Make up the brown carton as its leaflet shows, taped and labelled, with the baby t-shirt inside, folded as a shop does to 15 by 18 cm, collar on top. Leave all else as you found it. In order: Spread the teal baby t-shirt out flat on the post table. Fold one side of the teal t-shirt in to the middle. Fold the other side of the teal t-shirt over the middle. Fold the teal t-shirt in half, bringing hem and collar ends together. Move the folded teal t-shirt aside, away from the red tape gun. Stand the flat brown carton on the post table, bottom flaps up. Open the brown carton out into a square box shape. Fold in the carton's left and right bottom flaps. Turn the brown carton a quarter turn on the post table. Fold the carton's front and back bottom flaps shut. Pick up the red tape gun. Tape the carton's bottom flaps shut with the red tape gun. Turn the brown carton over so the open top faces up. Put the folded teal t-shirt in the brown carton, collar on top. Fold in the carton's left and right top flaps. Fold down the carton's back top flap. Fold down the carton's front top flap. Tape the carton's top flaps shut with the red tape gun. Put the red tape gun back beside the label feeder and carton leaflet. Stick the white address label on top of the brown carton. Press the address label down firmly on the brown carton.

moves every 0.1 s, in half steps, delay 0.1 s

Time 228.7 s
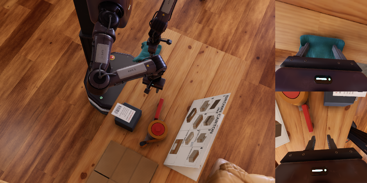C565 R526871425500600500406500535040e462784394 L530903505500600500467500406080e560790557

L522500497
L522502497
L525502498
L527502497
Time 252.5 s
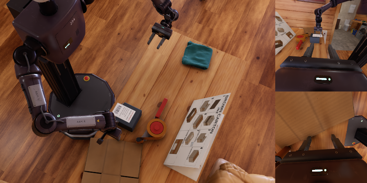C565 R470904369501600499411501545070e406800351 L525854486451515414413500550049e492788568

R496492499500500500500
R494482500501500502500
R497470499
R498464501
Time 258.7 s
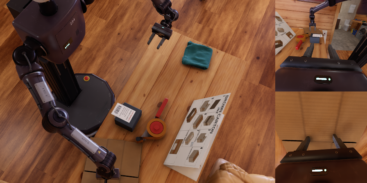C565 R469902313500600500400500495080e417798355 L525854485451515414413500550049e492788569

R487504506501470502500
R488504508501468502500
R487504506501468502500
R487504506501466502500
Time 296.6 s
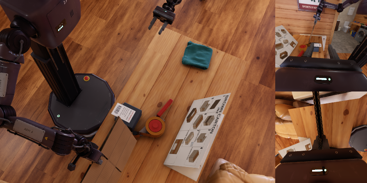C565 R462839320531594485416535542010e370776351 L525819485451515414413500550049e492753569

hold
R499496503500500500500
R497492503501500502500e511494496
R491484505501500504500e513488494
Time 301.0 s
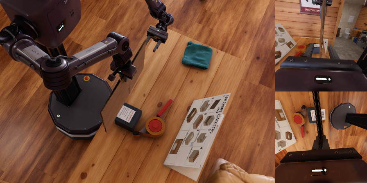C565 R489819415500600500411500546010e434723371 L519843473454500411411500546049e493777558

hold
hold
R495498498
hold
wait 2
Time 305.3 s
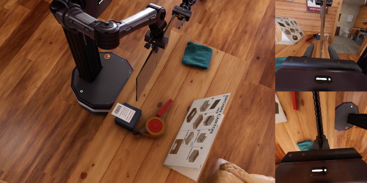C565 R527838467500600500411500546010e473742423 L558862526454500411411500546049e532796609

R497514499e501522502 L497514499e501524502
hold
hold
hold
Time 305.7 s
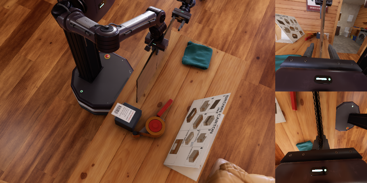C565 R528842467500600500411500546010e473746423 L558866526454500411411500546049e532801610

hold
L497500499
R496500499
R496502499
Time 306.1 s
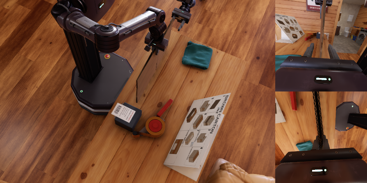C565 R528842467500600500411500546010e473747423 L558866526454500411411500546049e532801610

R496504499
R497504499
R498504501
R498506501
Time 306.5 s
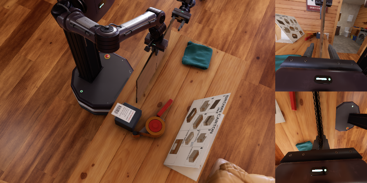C565 R528843467500600500411500546010e473747423 L558866526454500411411500546049e532801610

R496506499
R496506499
R497504499
R497502499
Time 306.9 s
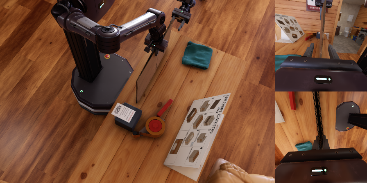C565 R528845467500600500411500546010e474748423 L558866526454500411411500546049e532801610

hold
R496500499
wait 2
L494498496500500500497
L492500490
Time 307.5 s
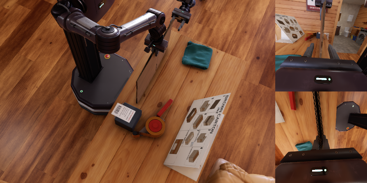C565 R528845467500600500411500546010e474748423 L558866526454500411411500546049e532801610

L488500483
L483500476
L481502469500500500495
L479502463500500500492
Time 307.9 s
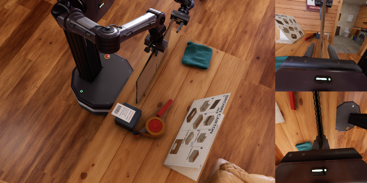C565 R528845467500600500411500546010e474748423 L555867521454500411411500546041e533801609

L475502460
L475502458502500499497
L474502456
L475504458500500500497
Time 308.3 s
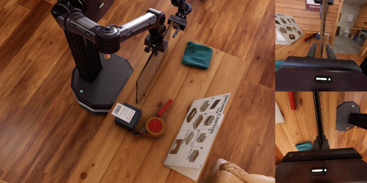C565 R528845467500600500411500546010e474748423 L550868512454500411411500546035e534802606

L475502460
L479502463500498500497
L480500467
L482502472500500500497
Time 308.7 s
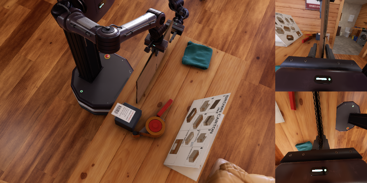C565 R528845467500600500411500546010e474748423 L546869503454500411411500546029e535804603

L487500481
L491500486
hold
hold
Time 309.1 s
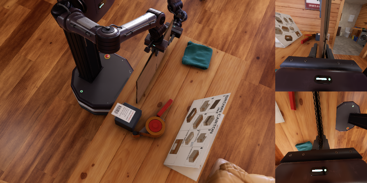C565 R528845467500600500411500546010e474748423 L544869500454500411411500546026e535804602

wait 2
L496498499499500498496
L495498498
L496498495502500499493
L493498492
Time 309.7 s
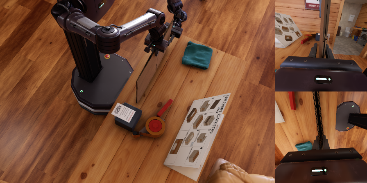C565 R528845467500600500411500546010e474748423 L544869500454500411411500546026e536804602

L492498490500500500500
L492498490500500500497
L492498490500500500494
L493498492
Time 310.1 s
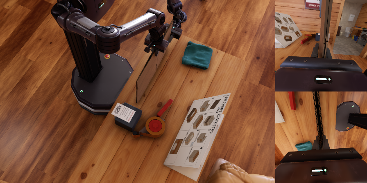C565 R528845467500600500411500546010e474748423 L543869498454500411411500546013e536804601

L494500494
hold
hold
R498500501500500500507 L496498495
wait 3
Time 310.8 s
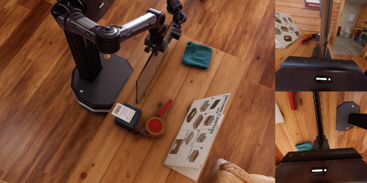C565 R528845467500600500411500546010e474748423 L543869497454500411411500546013e536805601

hold
hold
R496500499500500500508
hold
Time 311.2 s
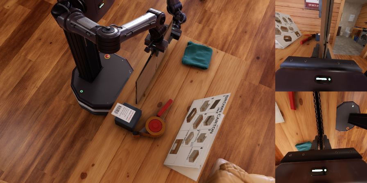C565 R528845467500600500411500546023e474748423 L543869497454500411411500546013e536805600

R497498499500500500507
R497498499
hold
hold
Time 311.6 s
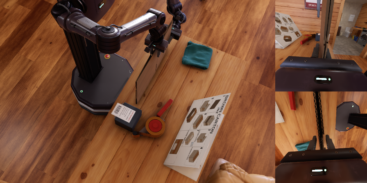C565 R528845467500600500411500546032e474748423 L543869497454500411411500546013e536805600

R494498494
R489498487
R485496476501500497500
R480496467
R475494458504500499500
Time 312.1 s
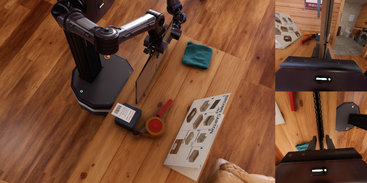C565 R526845463501600500411501546032e470748419 L543869497454500411411500546013e536805600

R473494452504500499500
R470494445504500499500
R466494440506500498500e445496464
R465494436505500496500
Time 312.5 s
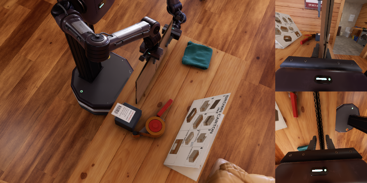C565 R520844452502600503411500546032e459748410 L543869497454500411411500546013e536805600

R462494435505500496500
R462494435508500497500
R462494435508500497500
R466494438507500495500
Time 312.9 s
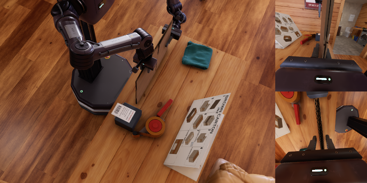C565 R513843438504600509411500546032e443749403 L543869497454500411411500546013e536805600

R466496440507500495500e442504484
R468496445508500497500
R472496450508500497500
R473504452511500494500
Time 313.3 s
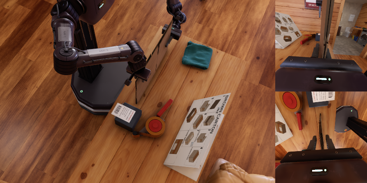C565 R506842425507599514411500546032e430751399 L543869497454500411411500546013e536805601

R475512452514500491497
R473520454519500489500
R475526458521500488497e455540492
R479532463523500488500e469540496
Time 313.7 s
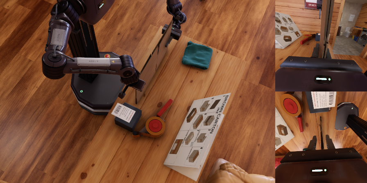C565 R501845414514595527411500545031e418758397 L543869497454500411411500546013e536805600

R484534472523500488497
R488532485521500488500
R494530496518500492497
R499532504516500492500
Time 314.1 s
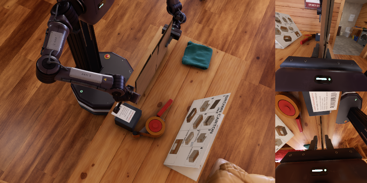C565 R498853409522588543411500545023e414764397 L543869496454500411411500546013e536805600

R503534508516500490497
R503536508516500490500
R503538508516502490497
R501538510516502492500
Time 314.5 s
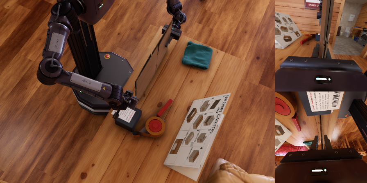C565 R499861410527580553411500545017e415768397 L543869497454500411411500546013e536805600

R501534508514500493497
R503530508511500494500
R503526508509500495497
R500518506507500495500
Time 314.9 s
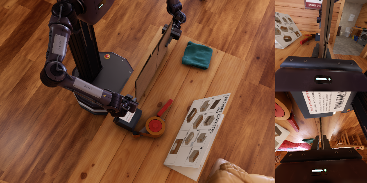C565 R499868411530574560411500545014e418772396 L543869496454500411411500546013e536805600

R499510504505500496497
R499504503
R498500501500500500497
hold
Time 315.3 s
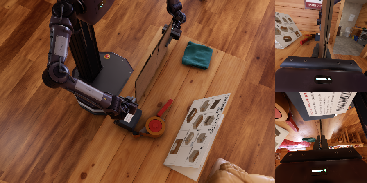C565 R499871412532570563411500545000e419774397 L543869496454500411411500546013e536805600

R499498503
hold
hold
R499498504
hold
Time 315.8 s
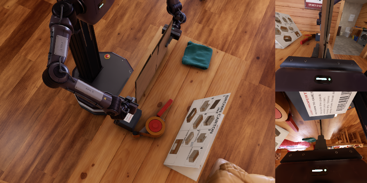C565 R499871412532571563411500545000e419774397 L543869497454500411411500546013e536805600

R499498504
hold
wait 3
R499498503
R499498504
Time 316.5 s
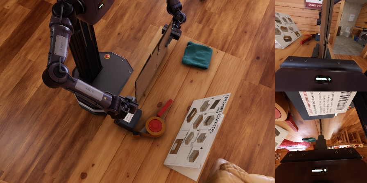C565 R500871412532571563411500545000e419774397 L543869496454500411411500546013e536805600

R500498506
R503498508
R503498508
R503498509
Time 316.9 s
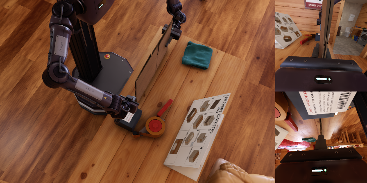C565 R500871413532571563411500545000e419774397 L543869497454500411411500546013e536805600

R501498510
R501498510
R503498509
R503498509
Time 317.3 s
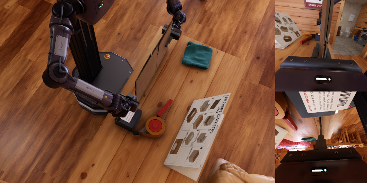C565 R501871415532571563411500545000e419774397 L543869497454500411411500546013e536805600

R501498510
R501498508
R501498508
R503500508
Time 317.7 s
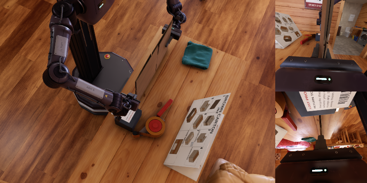C565 R502871416532571563411500545000e419774397 L543869497454500411411500546013e536805600

R498498501 L498498501
hold
hold
hold
hold
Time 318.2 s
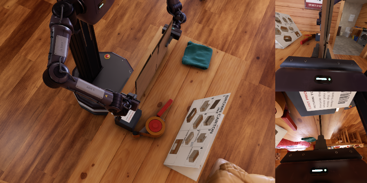C565 R502871416532571563411500545000e419774397 L543869497454500411411500546013e536805600

hold
L499500503500500500503
R499500503 L498500501
L498498501500500500504
L498498501
R501498504 L497498499500500500503
hold
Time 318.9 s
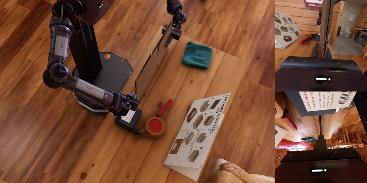C565 R502871416532571563411500545000e419775397 L543869497454500411411500546020e536805600

R500498506 L495498498500500500505
hold
L495498498500500500506
hold
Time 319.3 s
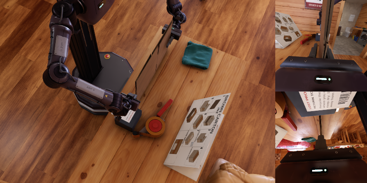C565 R502871416532571563411500546000e419775397 L543869497454500411411499546031e536805600

L494498496500500500506
R501498508
L494498496500500500506
hold
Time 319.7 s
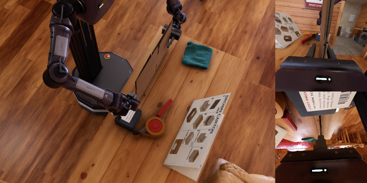C565 R502871416532571563411500546000e419775397 L543869497455500411411499545037e536805600

L494498496500502500505
hold
R503498509 L494498494500500500506
hold
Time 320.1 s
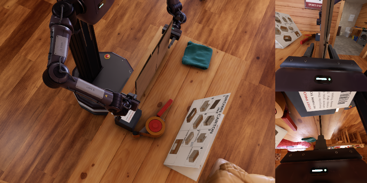C565 R502871416532571563411500546000e419775397 L543869496454500411411499546054e536805600

L494498494500500500506
hold
hold
hold
L492498494497500499503
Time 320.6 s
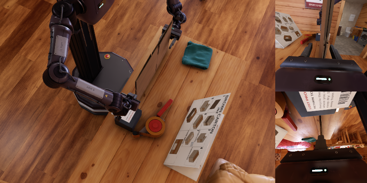C565 R502871416532571563411500546000e419775397 L543869496455501411411499545060e536805600

hold
L492498494500502500503
hold
hold
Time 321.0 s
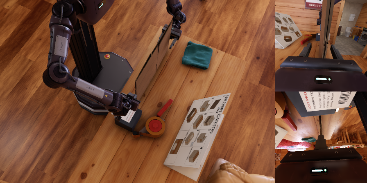C565 R502871416532571563411500546000e419775397 L543869497454500411411500546066e536805600

L493498492
R502496512 L493498492500500500506
hold
L491498493
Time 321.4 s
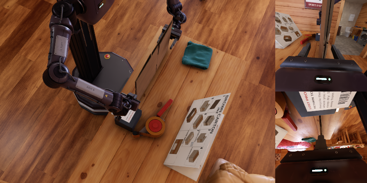C565 R502871416532571562411500546000e419774397 L543869496454501411411500546072e536805600

hold
R505498513 L490498491498500501503
hold
L490498491500500500503
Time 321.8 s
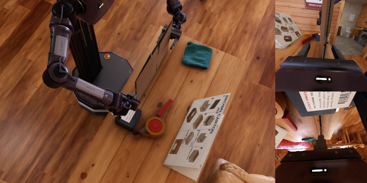C565 R502871416532571562411500546000e419774397 L543869496455500411411500545075e536805600

L490498489
R505498515
hold
L487498488498502501506
R504498518
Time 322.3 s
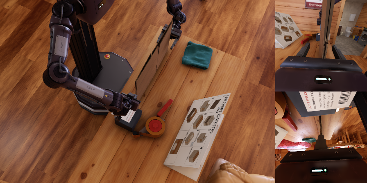C565 R502871416532572562411500546000e419774397 L543869496455501411411500545084e536805600

hold
hold
L489498487500500500503
hold
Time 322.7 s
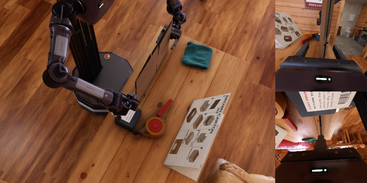C565 R502871416532572562411500546000e419774397 L543869496455501411411500545087e536805600

L487496488498502501503
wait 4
L488498485
R507496519 L488498485500500500504
L487498486
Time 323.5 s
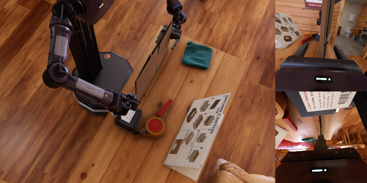C565 R502871416532572562411500546000e419774397 L543869496454500411411500546090e536805600

L487496486498502501506
hold
L487498486
hold
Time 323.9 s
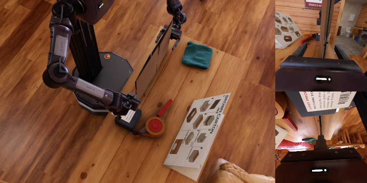C565 R502871416532572562411500546000e419774397 L543869496454501411411500546096e536805600

hold
L486498484
R507498521 L486498484501500502504
hold
R506496523 L483496483498502501506
hold
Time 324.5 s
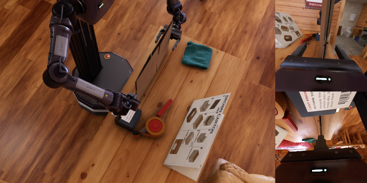C565 R502871416532572562411500546000e419774397 L543869496455501411411500545102e536805600

R509496525
L485498480
L485498480498500501504
L483498481
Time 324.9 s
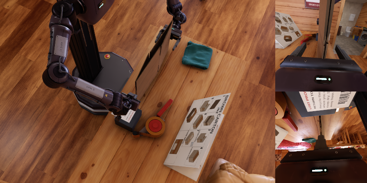C565 R502871417532572562411500546000e419774397 L543869495455500411411500545106e536805600

R504498518
R501498510
L495498498500500500504
L495498498
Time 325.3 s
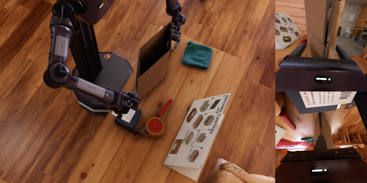C565 R503871419532571563411500545000e419775397 L541869494455500411411500545110e536805599

hold
hold
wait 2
R500498506 L497498497
L494498496
